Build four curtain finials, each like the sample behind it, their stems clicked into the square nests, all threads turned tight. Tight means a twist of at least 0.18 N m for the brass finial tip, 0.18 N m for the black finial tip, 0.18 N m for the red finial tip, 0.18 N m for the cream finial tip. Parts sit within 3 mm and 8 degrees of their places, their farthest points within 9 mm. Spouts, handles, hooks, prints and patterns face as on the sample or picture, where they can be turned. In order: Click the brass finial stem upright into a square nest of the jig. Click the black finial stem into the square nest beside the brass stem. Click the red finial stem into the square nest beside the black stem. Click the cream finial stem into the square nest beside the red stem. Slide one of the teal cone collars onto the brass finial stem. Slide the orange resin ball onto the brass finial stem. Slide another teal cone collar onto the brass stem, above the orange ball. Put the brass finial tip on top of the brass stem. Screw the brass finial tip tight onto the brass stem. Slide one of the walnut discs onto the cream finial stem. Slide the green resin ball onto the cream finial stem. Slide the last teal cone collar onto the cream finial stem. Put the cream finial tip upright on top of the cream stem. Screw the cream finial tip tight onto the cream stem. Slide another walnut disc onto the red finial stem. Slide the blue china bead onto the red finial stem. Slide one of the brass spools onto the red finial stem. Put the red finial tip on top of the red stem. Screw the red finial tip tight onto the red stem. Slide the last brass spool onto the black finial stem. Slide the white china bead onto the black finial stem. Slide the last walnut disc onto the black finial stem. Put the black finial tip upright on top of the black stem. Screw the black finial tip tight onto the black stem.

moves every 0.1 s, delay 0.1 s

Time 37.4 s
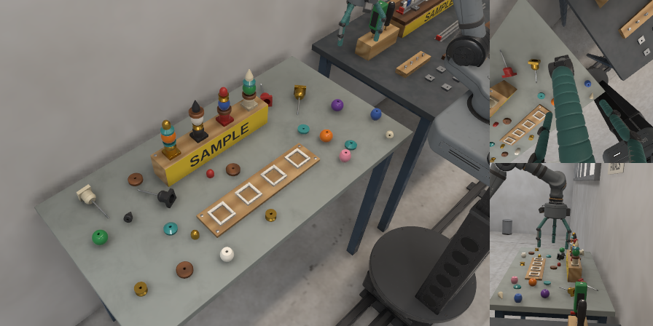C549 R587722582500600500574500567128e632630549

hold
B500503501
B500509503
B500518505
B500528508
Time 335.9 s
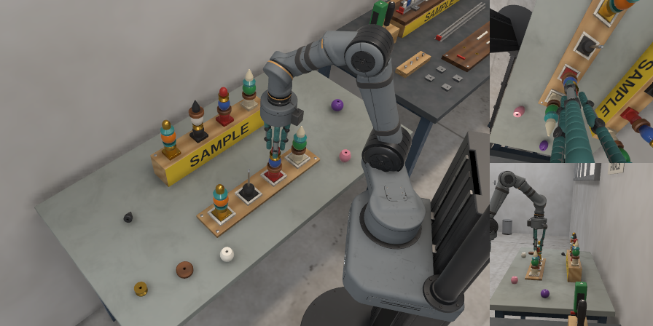C549 R520755486500600500410500456031e565651464

R500500500500513500490e503502502
R500500500500527500500
R501500500500539500500
R499500500500548500500
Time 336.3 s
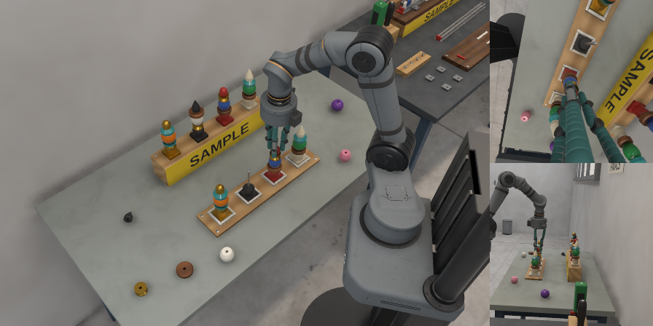C549 R520755486500600500402500482025e565651464

R499500500500553500500
R499500500500553500494
R499500500500554500500
R499500500500554500500
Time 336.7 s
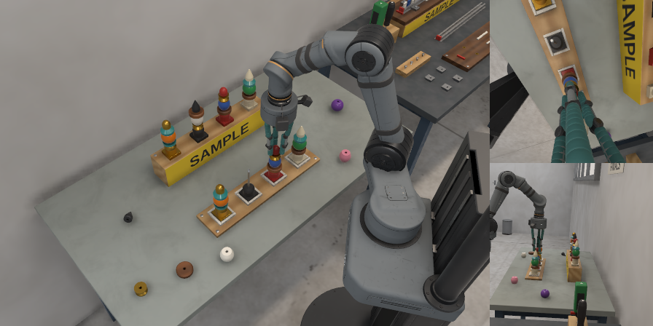C549 R520755486500600500418500558025e565650464

R499500500500553500500
R499500500500553500500
R499500500500553500500
R499500500500553500500
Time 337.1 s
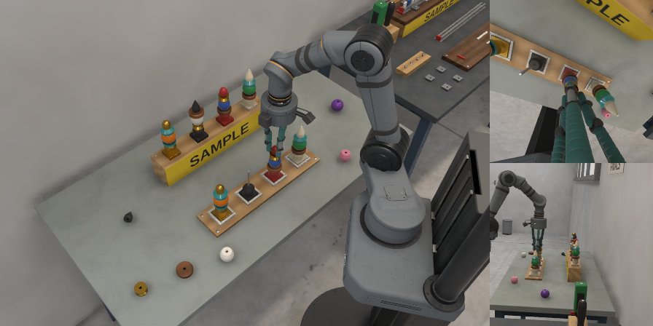C549 R520755486500600500485500599025e564650463

R499500500500554500500e501501501
R499500500500554500500
R499500500499554500500
R499500500499553500500
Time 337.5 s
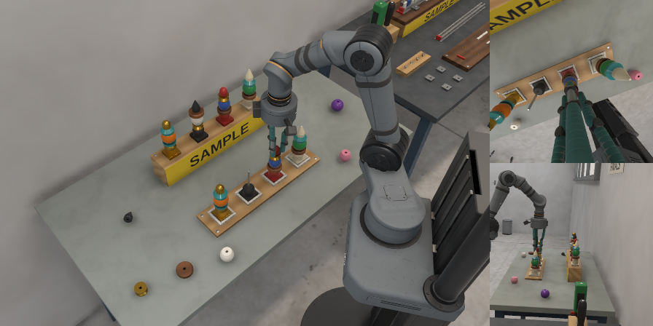C549 R520755486500600500562500578025e564650463

R499500500500553500500
R499500500500554500500
R499500500500554500500
R499500500500554500500
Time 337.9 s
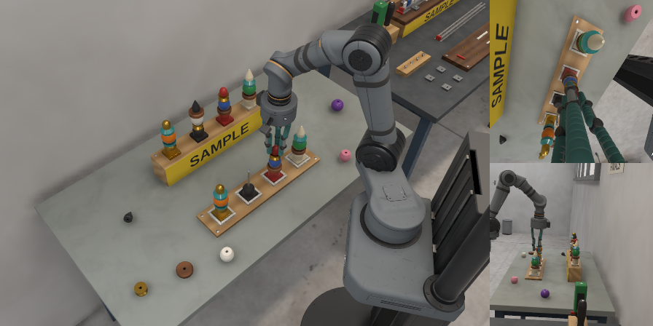C549 R520755486500600499600500509025e563649463

R499500500500554500500
R499500500500553500500
R499500500500554500500
R499500500500554499500e499500499
